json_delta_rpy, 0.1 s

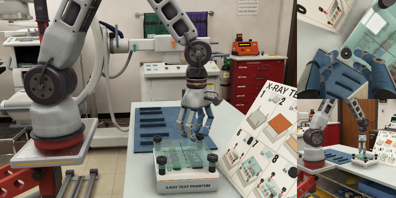R 724 -80 100, 1 1 -100, -81 -58 -1, 38, tips 18 -27 147, 18 27 147, -18 25 146, -18 -26 146. Base. Camera 540 -774 405, 5 96 -26, 100 -6 -3

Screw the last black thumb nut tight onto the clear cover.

{"arm": {"position": {"x": -2.0, "y": -3.4, "z": 0.1}, "rotation": {"roll": -0.2, "pitch": -0.2, "yaw": 12.7}}}
